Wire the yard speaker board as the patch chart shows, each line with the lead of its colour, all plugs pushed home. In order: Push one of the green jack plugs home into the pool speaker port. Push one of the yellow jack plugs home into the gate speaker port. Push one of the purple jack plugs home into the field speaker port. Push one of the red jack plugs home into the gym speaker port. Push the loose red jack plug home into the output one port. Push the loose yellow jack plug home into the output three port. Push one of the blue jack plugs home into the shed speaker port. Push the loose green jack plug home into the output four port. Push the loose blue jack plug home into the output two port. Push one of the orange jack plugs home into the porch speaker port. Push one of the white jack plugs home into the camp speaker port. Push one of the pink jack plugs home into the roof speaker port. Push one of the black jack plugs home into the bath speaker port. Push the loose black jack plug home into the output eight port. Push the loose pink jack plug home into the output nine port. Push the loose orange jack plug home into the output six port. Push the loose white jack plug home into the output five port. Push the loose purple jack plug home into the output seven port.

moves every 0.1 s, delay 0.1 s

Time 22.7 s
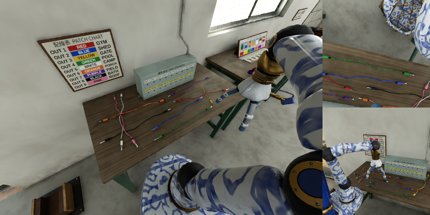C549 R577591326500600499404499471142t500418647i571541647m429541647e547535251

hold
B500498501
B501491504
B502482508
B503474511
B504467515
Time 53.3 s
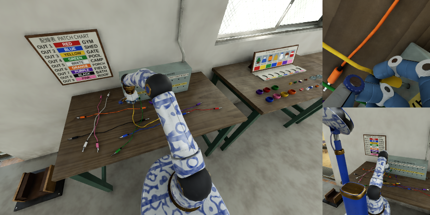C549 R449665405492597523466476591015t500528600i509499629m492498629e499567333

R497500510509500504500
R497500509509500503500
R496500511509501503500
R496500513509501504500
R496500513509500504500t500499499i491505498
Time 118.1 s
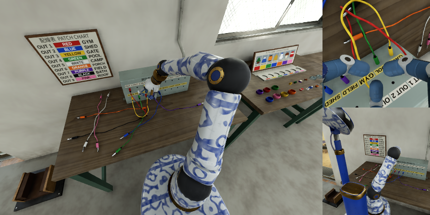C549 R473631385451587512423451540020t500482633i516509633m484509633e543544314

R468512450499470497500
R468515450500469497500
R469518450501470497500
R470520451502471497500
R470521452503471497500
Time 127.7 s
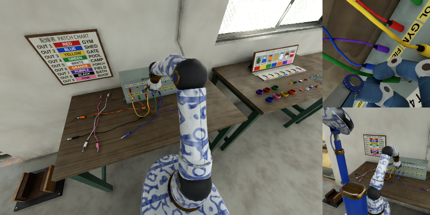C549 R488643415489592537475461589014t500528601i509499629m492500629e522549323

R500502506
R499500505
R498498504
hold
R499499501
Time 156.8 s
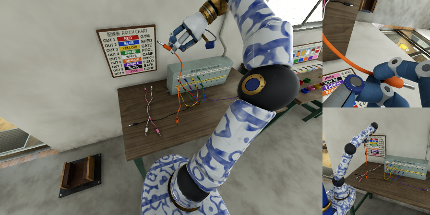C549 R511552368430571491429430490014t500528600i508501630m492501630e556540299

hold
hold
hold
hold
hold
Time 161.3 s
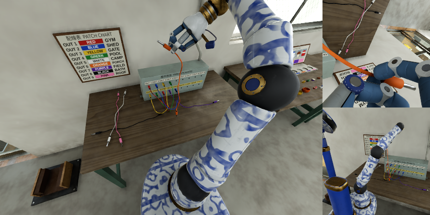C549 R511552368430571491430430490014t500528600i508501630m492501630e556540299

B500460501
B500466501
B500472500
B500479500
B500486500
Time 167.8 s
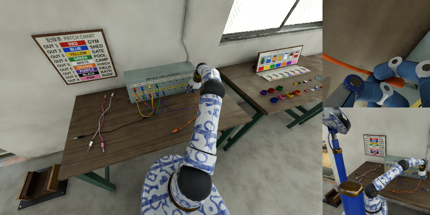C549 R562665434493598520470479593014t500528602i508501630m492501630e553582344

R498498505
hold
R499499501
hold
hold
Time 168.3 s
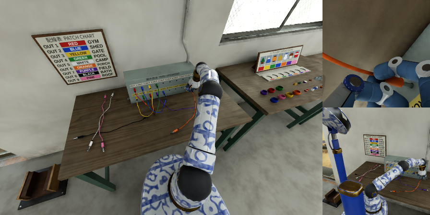C549 R562664436494598520470479593014t500528602i508501630m492501630e553584345

R499500504504500501500
R498500507507500502500
R497499509509501503500
R496499511510501503500
R495499511510500503500
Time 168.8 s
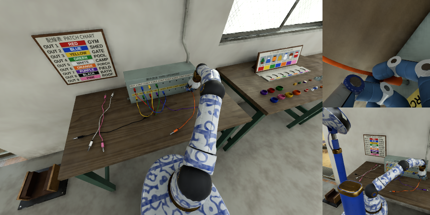C549 R561664439491595530472469591014t500528602i508499629m492499629e555581343

R496499511510500503500
R495499513511500503500
R494499515511500503500
R494499515510500503500m510505496
R494499514509500503500t500500498
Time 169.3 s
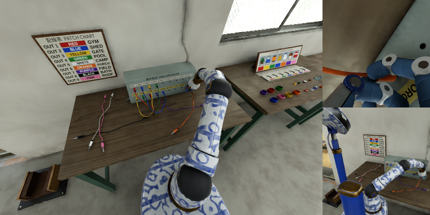C549 R559664445486587547475451584017t500528602i508492626m492493626e559578340

R495499510
Ri492506499
R497499507501500500500
Rm509507498
hold
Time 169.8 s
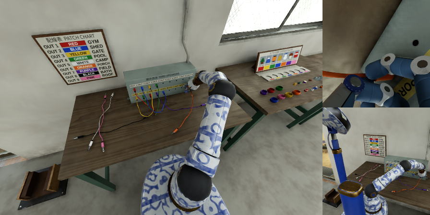C549 R559665446485584552476446581019t500528600i508490624m491491625e561578340

R496499507
R496499508
R496499509
hold
hold
hold
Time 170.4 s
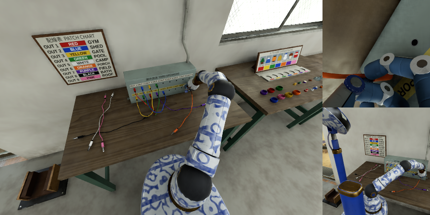C549 R558665447485584552476446581020t500528601i508490624m491490624e560579340

R497499503t500476524i502516510m499515509
R499499499t500459531i508522511m493521511
R499499497t500458527i512525510m489524510
R499499497t500467518i511524507m490523507
R501493495t500475510i504510501m495513502
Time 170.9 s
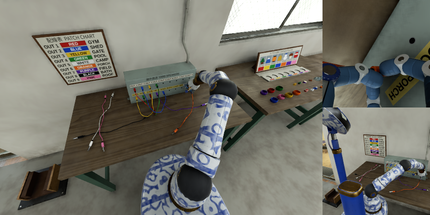C549 R559663445485584552476445580017t500493626i518513635m483512635e561576338

R504483491t500479509i499498498m501499498
R507476481t500484505i496493497m504494497
R510475469499500500500t500494502
R513481459t500506499
R514489456t500510498
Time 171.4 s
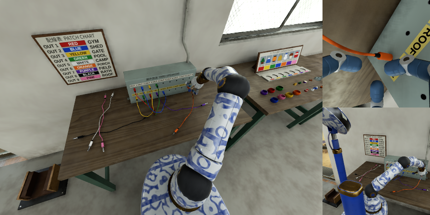C549 R563652432485584552476446581027t500473635i516510633m484510633e564562326

R512494462m500499500
R508496472
R504498485t500502499
hold
hold
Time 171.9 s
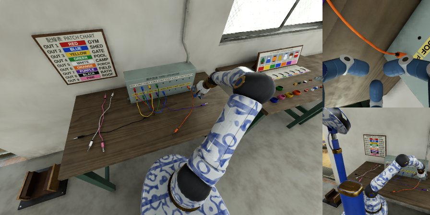C549 R567650419485584552477446581021t500482633i516509633m484509633e567556317

hold
B500501500
B500508500
B499518500
B499524500
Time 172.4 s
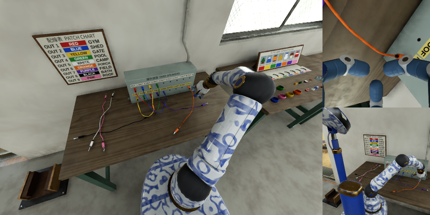C549 R567650419484584551477446581021t500482632i516509633m484509633e567556317

B499520500
hold
hold
hold
hold
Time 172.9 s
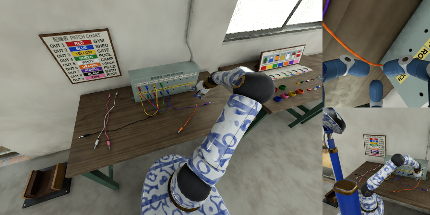C549 R567650419485584552477446581021t500482632i516509633m484509633e567556317

hold
hold
R490500495500495500500
R478501488499489500500
R465502481499483499500
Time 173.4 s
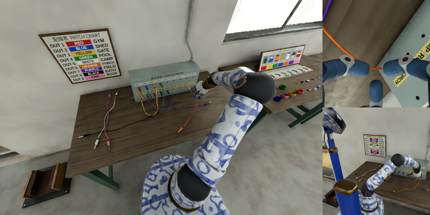C549 R562650417481584550470447579021t500482632i516509633m484509633e568555316

R454503477498478499500
R448502474498474499500
R447502473498473499500
R447503473498473499500
R446503473498474499500
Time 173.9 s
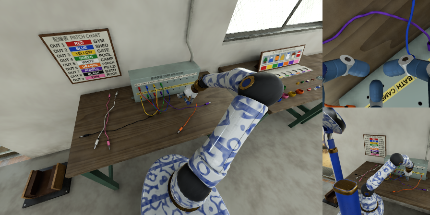C549 R534651403463586535436449558021t500482632i516509633m484509633e567553313

R446503473498474499500
R445502473498473499500
R445502473498473499500
R446502473499473499500
R446502473499474499500
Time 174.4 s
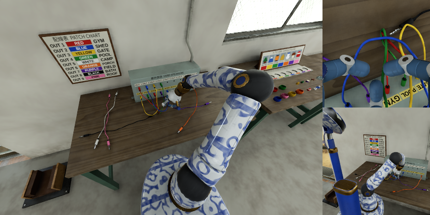C549 R504652387454588511415452521021t500482632i516509633m484509633e563553317

R445503474499474499500
R445502474500474498500
R446502473500474498500
R445502473500474499500
R445502474500474499500
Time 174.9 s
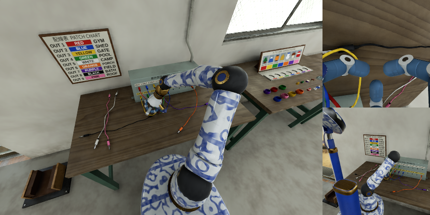C549 R474654371457589488414455477021t500482632i516509633m484509633e550557328

R445502473500474498500
R444501473501474499500
R445501473501474499500
R445502473501474499500
R444502472501474499500
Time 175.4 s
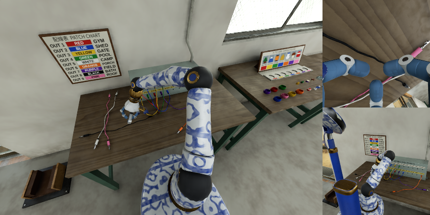C549 R444655356470591470435458437021t500482632i516509633m484509633e528565338

R444501472501475499500
R445501473502475500500
R445502472502474500500
R444502472502474500500
R445503472502475500500
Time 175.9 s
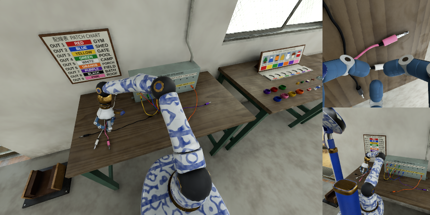C549 R414656340489592462473461412021t500482632i516509633m484509633e496578339

R449508474502477500500
R456514478502480500500
R473520486501488500500
R489521494501495501500
R498513500
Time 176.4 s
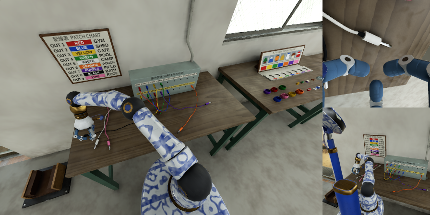C549 R396665330501593462501462407021t500482632i516509633m484509633e473594329

hold
hold
hold
hold
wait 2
R500499501
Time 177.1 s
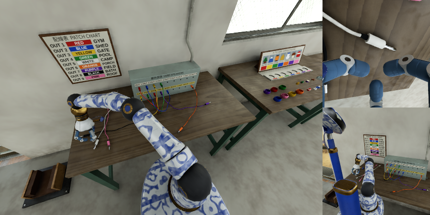C549 R396666330500593463501463407021t500482632i516509633m484509633e473594330

hold
hold
hold
Rt500508507
Rt500514501
Rt500519491
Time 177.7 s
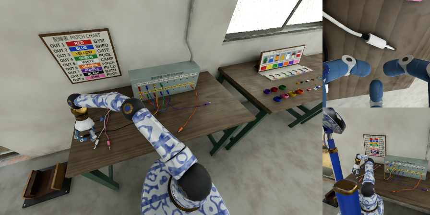C549 R396666331500593463501463407016t500488637i516509633m484509633e473594330

Rt500521487
Rt500520485
Rt500518484
Rt500516482
Rt500515482
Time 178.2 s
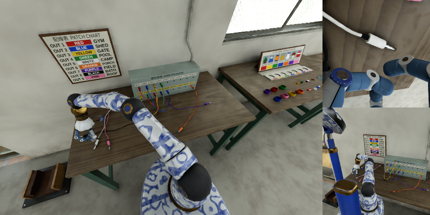C549 R396666331500593463501463407019t500516616i516509633m484509633e473594330

hold
hold
R505504504
R510508509501499499500
R512511513501498499500e508506508
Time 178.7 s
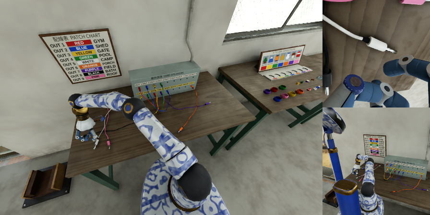C549 R398667333501593463501463407028t500529601i516509633m484509633e474594331

R512512512501497500500t500500501
R510514510501498500500
R506514506501499500500
R503513503
R502511502t500500498
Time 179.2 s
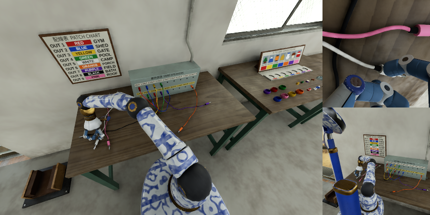C549 R402675337502593465504464407028t500528602i516509633m484509633e477597334

Rt500499498
R500502500
hold
hold
Rt500500501i492496502m508496502
Rt500501501i492495501m509495499
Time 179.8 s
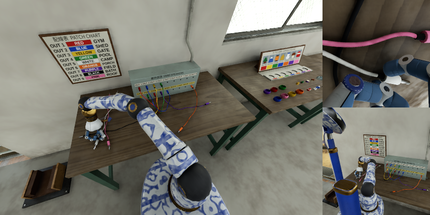C549 R403676337502594465504465407026t500528601i515509633m485509633e477598334

Rt500501502i489494496m511494496
Ri488493492m512493492
Ri487493489m512493490
Rt500500498i486495488m513495489
Rt500499498m512497490
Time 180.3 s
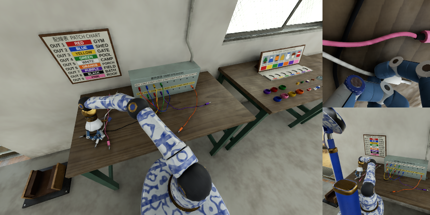C549 R403676337502594465504465407014t500529602i508500631m492500631e477598334

Ri486499490
Rm512499492
Ri487500491
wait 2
R501488501499503500500
R502476502498507500500
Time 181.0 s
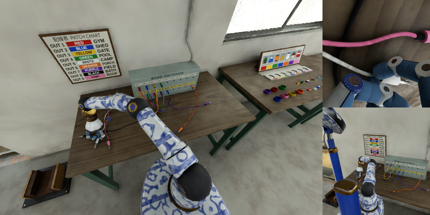C549 R403676337502593464503464407014t500528601i508500630m492500630e477597335

R503466503498510500500
R503460504498512500500
R505456505497513501500
R506455505496514501500
R508453507495516501500
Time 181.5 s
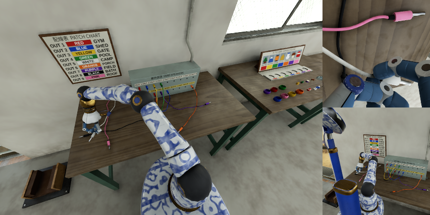C549 R404655339493592461484461410014t500528601i508500630m492500630e485584336

R510452508495517502500
R512450509494518502500
R513449511494519502500e528478501
R513449511494519503500
R514449511495519504500
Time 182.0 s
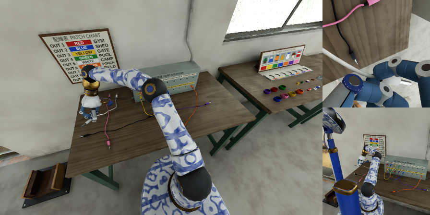C549 R409628345475588458456452424014t500528601i508500630m492500630e500571336

R514449510495519504500
R514450509495518504500
R514451509495517504500
R514450509496516504500
R515450509496514505500
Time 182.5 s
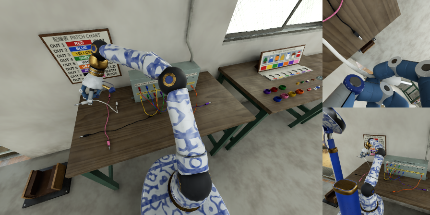C549 R416600350455582463437442448014t500528601i508500630m492500630e514557330

R515451508496513505500
R515452508497512505500
R515452507497512505500
R518453506497511505500
R521456504498510505500
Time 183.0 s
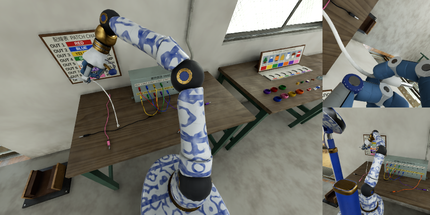C549 R424573355440575472432434468014t500528601i508500630m492500630e523549322

R527463501499510504500e523487483
R534472497499510503500
R539483493499508501500
R541491490499506500500
R540497490499506500500
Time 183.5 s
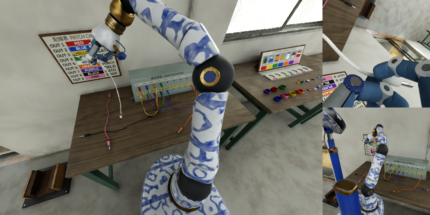C549 R442556354432571482432429481014t500528601i508500630m492500630e538540308

R540501490499505500500
R538505491500504499500
R536508493500504499500
R534513495499505499500e520498476
R532517497499505499500e524502483
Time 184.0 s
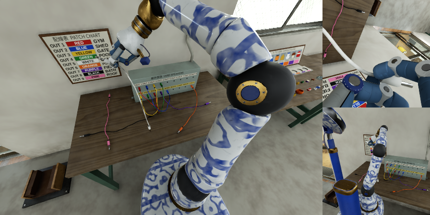C549 R461557350430570489431429488014t500528601i508500630m492500630e546535291

R526521503499505500500e520503489
R521525509500505499500
R522527516500507498500
R526525521500510498500
R532522524500512498500
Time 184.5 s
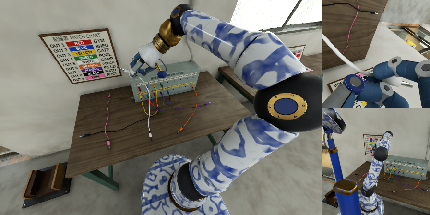C549 R475570354430571497429430497014t500528601i508500630m492500630e556536285

R537521526500513497500e503500494
R539521527500513496500
R538521527500514495500
R537522527500515495500
R535524527499515496500
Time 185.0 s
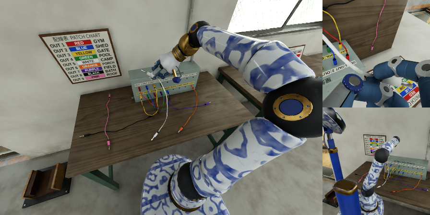C549 R496583370436575514427434517014t500528601i508500630m492500630e559537283

R534527527499515496500
R533529527499516495500
R531531527499517494500
R530533527498517494500
R529534526498517495500
